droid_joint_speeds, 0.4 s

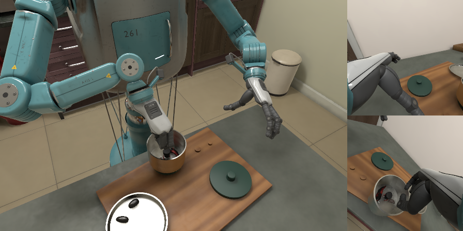R joints 57 34 -70 124 24 -92 70, 445 -95 124, 1 0 -100, 100 10 1, 7, tips 18 31 107, 18 63 108, 7 43 74. L joints 23 39 -28 117 34 -48 56, 516 137 151, 19 -61 -77, -98 -6 -19, 96, tips 15 36 107, 21 -129 107, 4 -130 108. Torso joints 313. Base. Camera 818 -258 633, -62 34 -70, 47 88 0

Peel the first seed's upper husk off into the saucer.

[0.04, 0.00, 0.00, 0.02, 0.04, -0.03, 0.01, 0.92, 0.001, -0.002, 0.005, 0.000, 0.005, 0.006, -0.001, 0.000, 0.005, 0.00, 0.00, 0.00, 0.00, 0.00, 0.00, 0.00, 0.00, 0.000, 0.000, 0.000, 0.000, 0.000, 0.000, 0.000, 0.000, 0.000, 0.000, 0.000, 0.000, 0.000]
